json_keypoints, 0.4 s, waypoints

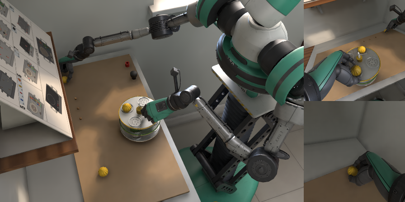R 603 -542 30, 34 26 -91, 60 -80 0, 18, tips 15 24 124, 15 69 126, 7 44 69, -10 41 61, -22 40 56. L 359 -96 138, -5 -42 -91, -99 14 0, 28, tips 15 -17 124, 15 -76 126, 7 -44 74, -10 -40 66, -21 -39 59. Base. Camera 718 609 1152, -29 -57 -77, -89 45 0
{"right": {"points": [562.6, -572.4, 138.3, 591.7, -526.5, 29.6, 614.5, -556.5, 29.6], "thumb": [15.0, 23.8, 124.3], "index": [15.1, 69.1, 125.5], "middle": [6.5, 43.8, 68.6], "ring": [-10.0, 40.6, 61.4], "little": [-21.5, 40.2, 55.6]}, "left": {"points": [365.1, -46.3, 247.0, 334.9, -92.9, 138.0, 382.2, -99.5, 138.2], "thumb": [14.7, -17.4, 124.1], "index": [15.1, -76.5, 125.8], "middle": [6.6, -43.8, 74.4], "ring": [-9.9, -40.1, 65.8], "little": [-21.2, -39.5, 59.2]}, "base": [0.0, 0.0, 0.000]}

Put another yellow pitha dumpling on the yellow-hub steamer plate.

{"right": {"points": [557.3, -563.5, 166.8, 588.7, -521.7, 58.2, 603.3, -538.8, 58.1], "thumb": [15.8, 28.7, 123.6], "index": [16.0, 64.3, 124.7], "middle": [6.5, 43.8, 68.4], "ring": [-10.5, 40.9, 60.8], "little": [-21.3, 40.2, 55.5]}, "left": {"points": [370.2, -20.6, 267.3, 340.6, -67.7, 158.3, 388.5, -73.5, 158.4], "thumb": [14.3, -16.9, 124.2], "index": [15.1, -76.6, 125.8], "middle": [6.6, -43.8, 74.5], "little": [-21.7, -39.5, 58.7]}, "base": [0.0, -0.1, 0.000]}
